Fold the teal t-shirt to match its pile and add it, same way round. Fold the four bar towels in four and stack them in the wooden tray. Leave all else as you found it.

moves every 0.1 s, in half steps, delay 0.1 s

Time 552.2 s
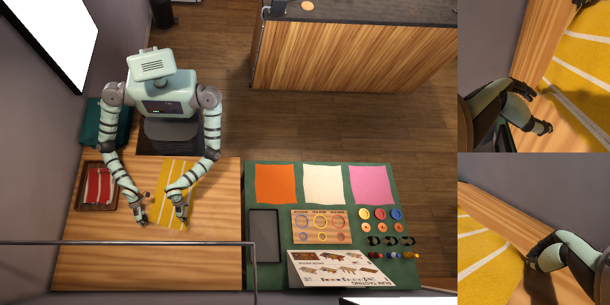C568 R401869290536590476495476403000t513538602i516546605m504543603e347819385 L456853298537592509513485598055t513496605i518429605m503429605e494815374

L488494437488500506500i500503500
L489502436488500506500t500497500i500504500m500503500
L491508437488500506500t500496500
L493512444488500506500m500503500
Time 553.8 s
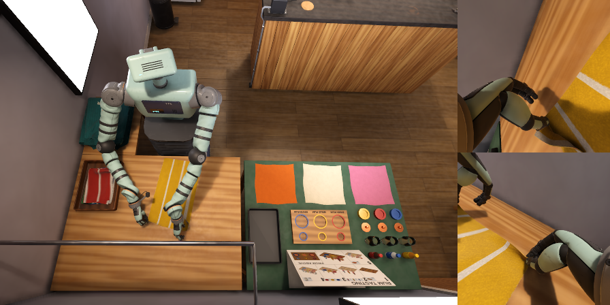C568 R401869290536590476495476403000t513538602i516546605m504543603e347819385 L453864275530595496514500599040t513487605i518434605m503435605e475798363

L510514507
L513514506
L513512506
L511508508e503506502
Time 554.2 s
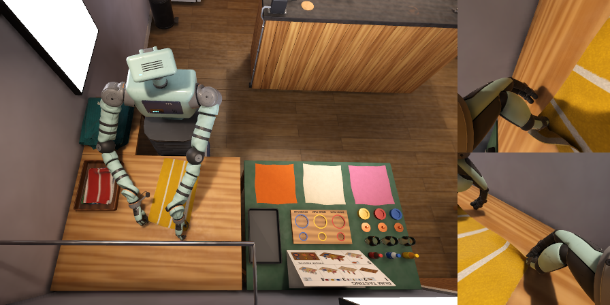C568 R401869290536590476495476403000t513538602i516546605m504543603e347819385 L455868276530595496514499599040t513487605i518434605m503435605e472797363

L507504510e515514503
L506500509e509508501
hold
hold
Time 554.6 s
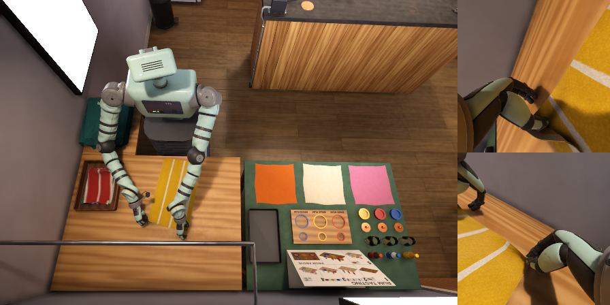C568 R401869290536590476495476403000t513538602i516546605m504543603e347819385 L455870276530595496514500599040t513487605i518434605m503435605e473798364

hold
L503498507498500499500t500499500i500502500m500501500
L503498507497500500500t500495500i500503500m500502500
L504498508t501489498i500507499m500504499
L503498510t501487498i500508499m500504499
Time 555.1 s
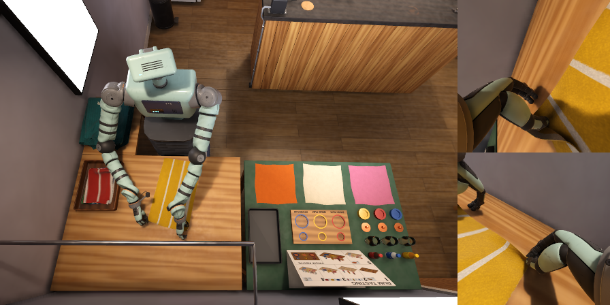C568 R401869290536590476495476403000t513538602i516546605m504543603e347819385 L455870276530595495514501599038t513485605i517434605m503435605e475800364

L503496510t501484496i500512498m500506499
L503496510t500491498i500507499
Lt499509502i500498501m500500501
L503496507t499511503i500496502m500500501
